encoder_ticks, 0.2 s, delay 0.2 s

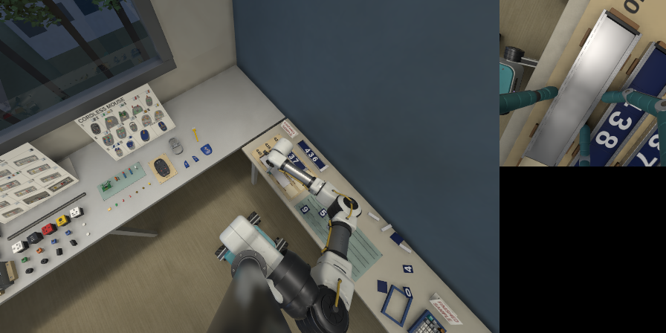R joints 63 -4 -98 87 61 -84 104, 435 215 11, 2 0 -100, 98 -17 2, 62, tips 0 -44 197, 28 19 198, -27 19 198. Torso joints 453. Base. Camera 20 37 1145, 26 25 -93, 69 -72 0
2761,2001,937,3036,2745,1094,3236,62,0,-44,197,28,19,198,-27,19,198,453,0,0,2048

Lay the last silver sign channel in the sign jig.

2772,2007,949,3056,2754,1078,3242,68,0,-47,199,32,20,196,-32,20,196,453,0,0,2048
